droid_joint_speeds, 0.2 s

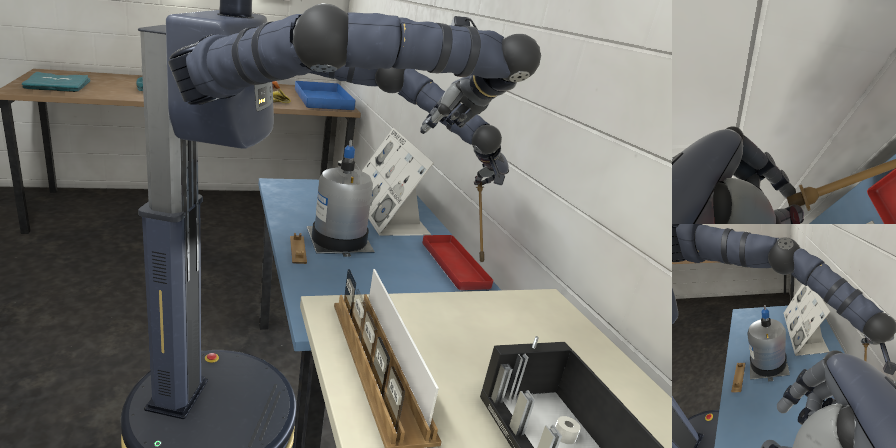R joints 114 34 -117 62 -18 97 130, 506 -179 1263, -58 2 -82, 5 100 0, 16, tips 15 25 124, 16 68 126, 6 44 74, -10 40 66, -21 39 60. L joints 86 10 -117 42 57 -85 59, 691 294 1013, -33 55 -76, -85 -52 0, 1, tips 16 -35 125, 17 -57 125, 7 -45 63, -10 -43 56, -22 -42 51. Torso joints 810. Base. Camera 495 -1212 1502, -12 90 -42, 98 18 10

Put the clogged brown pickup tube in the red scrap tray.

[0.00, 0.00, 0.00, 0.00, 0.00, 0.00, 0.00, 0.84, 0.000, 0.000, 0.000, 0.000, 0.000, 0.000, 0.000, 0.000, 0.000, 0.000, 0.000, 0.000, 0.000, 0.000, 0.000, 0.00, 0.00, 0.00, -0.01, 0.00, 0.00, 0.00, 1.00, 0.000, 0.000, 0.000, 0.000, 0.000, 0.000, 0.000, 0.000, 0.000, 0.000, 0.000, 0.000, 0.000, 0.000, 0.000, 0.000, 0.000, 0.000, 0.00]
